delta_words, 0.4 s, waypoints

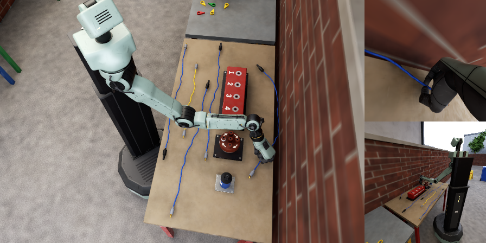R 354 1473 557, -14 98 -15, 73 0 -69, 0, tips 22 43 129, 25 64 131, 8 54 76, -14 52 67. Base. Camera 2345, -5 88 48, 100 6 0

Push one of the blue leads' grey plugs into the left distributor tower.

R left 2 down 2 near 32 tipnear 4 ccw 13 tipleft 3t501510495i502491495m500500500r500500500 B500500500
